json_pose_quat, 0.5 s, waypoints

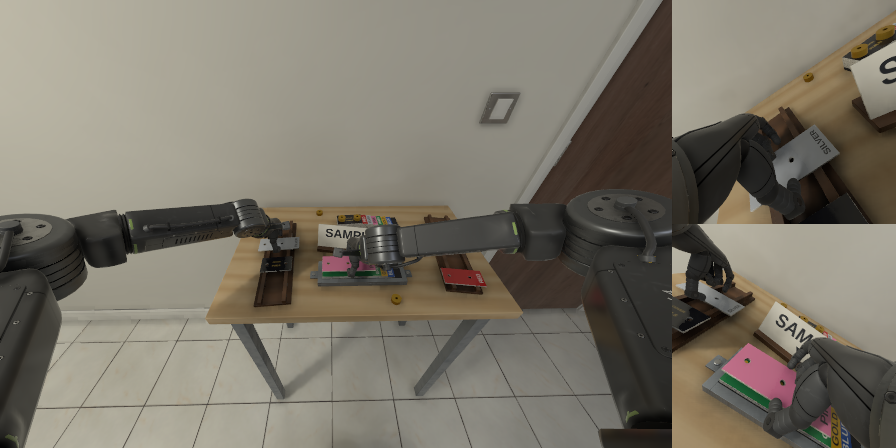R 528 -43 44, 0 25 -97, 100 0 0, 28, tips 14 12 91, 13 68 91, 5 38 54, -8 34 49, -18 33 45. L 634 155 26, 1 -15 -99, -100 -7 0, 33, tips 13 -8 92, 13 -70 93, 6 -37 62, -8 -34 55, -18 -33 50. Base. Camera 140 -2 506, 77 -2 -64, -2 -100 0
{"right": {"position": [0.528, -0.043, 0.044], "rotation": [0.089, -0.701, -0.702, -0.088], "gripper": 0.028, "thumb": [0.014, 0.012, 0.091], "index": [0.013, 0.068, 0.091], "middle": [0.005, 0.038, 0.054], "ring": [-0.008, 0.034, 0.049], "little": [-0.018, 0.033, 0.045]}, "left": {"position": [0.634, 0.155, 0.026], "rotation": [0.054, 0.730, -0.679, 0.055], "gripper": 0.033, "thumb": [0.013, -0.008, 0.092], "index": [0.013, -0.070, 0.093], "middle": [0.006, -0.037, 0.062], "ring": [-0.008, -0.034, 0.055], "little": [-0.018, -0.033, 0.050]}, "base": [0.000, 0.000, 0.000]}

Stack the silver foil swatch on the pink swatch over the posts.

{"right": {"position": [0.528, -0.043, 0.039], "gripper": 0.013, "thumb": [0.013, 0.015, 0.090], "index": [0.013, 0.064, 0.090], "middle": [0.005, 0.037, 0.054], "little": [-0.017, 0.033, 0.046]}, "left": {"position": [0.633, 0.154, 0.018], "thumb": [0.012, -0.009, 0.092]}}
